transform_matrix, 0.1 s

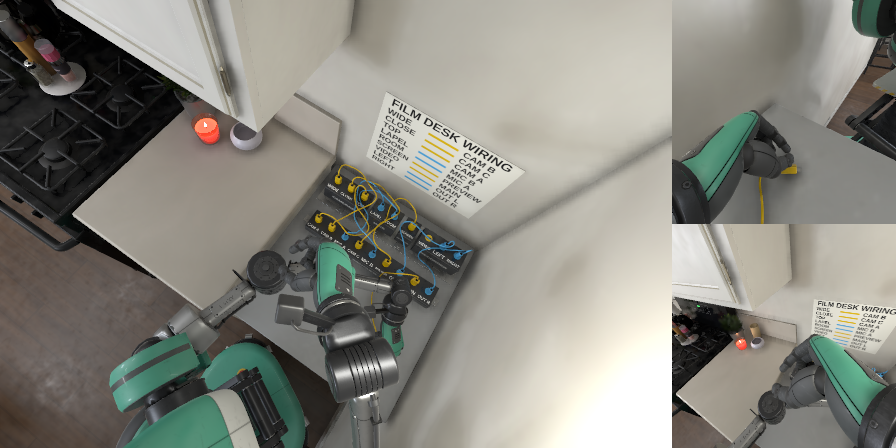R 401 204 506, -38 55 -74, 82 57 0, 10, tips 15 29 124, 15 65 126, 6 43 74, -10 40 66, -22 39 59. L 498 -16 44, -51 5 -86, 15 99 -3, 0, tips 15 -39 124, 16 -55 125, 6 -44 74, -10 -40 66, -21 -39 59. Base. Camera 353 72 1028, 25 26 -93, 85 -52 8
right matrix: -0.418 0.824 -0.382 0.401 0.613 0.566 0.551 0.204 0.671 -0.004 -0.742 0.506; gripper: 0.010; thumb: 0.015 0.029 0.124; index: 0.015 0.065 0.126; middle: 0.006 0.043 0.074; ring: -0.010 0.040 0.066; little: -0.022 0.039 0.059
left matrix: -0.849 0.149 -0.507 0.498 0.143 0.988 0.052 -0.016 0.509 -0.029 -0.860 0.044; gripper: 0.000; thumb: 0.015 -0.039 0.124; index: 0.016 -0.055 0.125; middle: 0.006 -0.044 0.074; ring: -0.010 -0.040 0.066; little: -0.021 -0.039 0.059
base: 0.000 0.000 0.000

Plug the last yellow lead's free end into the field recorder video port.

right matrix: -0.418 0.824 -0.383 0.401 0.612 0.566 0.552 0.203 0.671 -0.004 -0.741 0.506; index: 0.015 0.064 0.126; ring: -0.010 0.041 0.067; little: -0.021 0.039 0.059
left matrix: -0.852 0.285 -0.440 0.498 0.265 0.958 0.109 -0.026 0.453 -0.023 -0.891 0.039; thumb: 0.016 -0.044 0.122; index: 0.017 -0.049 0.123; middle: 0.006 -0.043 0.072; ring: -0.010 -0.041 0.064; little: -0.021 -0.039 0.058
